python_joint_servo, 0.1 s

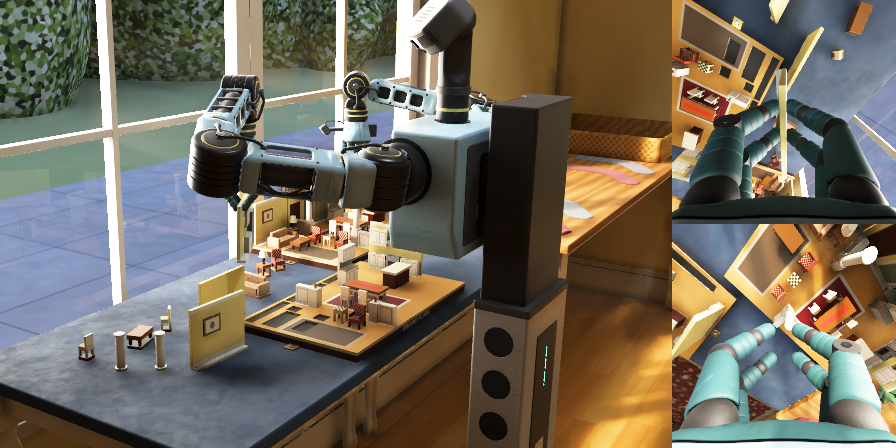R joints 94 66 -81 95 -88 102 -108, 482 -358 201, 0 0 -100, 73 -69 0, 16, tips 19 -17 131, 19 16 131, -19 16 131, -19 -17 131. L joints 98 47 -78 110 -79 105 94, 428 168 239, 0 1 -100, 87 49 1, 1, tips 19 7 130, 19 -10 131, -19 -9 131, -19 8 130. Torso joints 650. Base. Camera -652 1514 671, 52 -81 -27, -84 -54 1
right.servo_j([1.635, 1.158, -1.415, 1.653, -1.528, 1.781, -1.884])
right.gripper.move(0.016)
right.move_thumb(0.019, -0.017, 0.131)
right.move_index(0.019, 0.016, 0.131)
right.move_middle(-0.019, 0.016, 0.131)
right.move_ring(-0.019, -0.017, 0.131)
left.servo_j([1.710, 0.823, -1.368, 1.915, -1.383, 1.834, 1.639])
left.gripper.move(0.001)
left.move_thumb(0.019, 0.007, 0.130)
left.move_index(0.019, -0.010, 0.131)
left.move_middle(-0.019, -0.009, 0.131)
left.move_ring(-0.019, 0.008, 0.130)
torso.move(0.650)
base.move(0.000, 0.000, 0.000)

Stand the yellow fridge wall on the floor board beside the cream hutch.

right.servo_j([1.637, 1.158, -1.413, 1.652, -1.526, 1.783, -1.884])
right.gripper.move(0.017)
right.move_middle(-0.019, 0.017, 0.131)
right.move_ring(-0.019, -0.016, 0.131)
left.servo_j([1.746, 0.568, -1.401, 1.849, -1.358, 1.785, 1.663])
left.gripper.move(0.000)
left.move_thumb(0.019, -0.008, 0.122)
left.move_index(0.019, 0.016, 0.116)
left.move_middle(-0.019, 0.015, 0.116)
left.move_ring(-0.019, -0.015, 0.117)
torso.move(0.649)
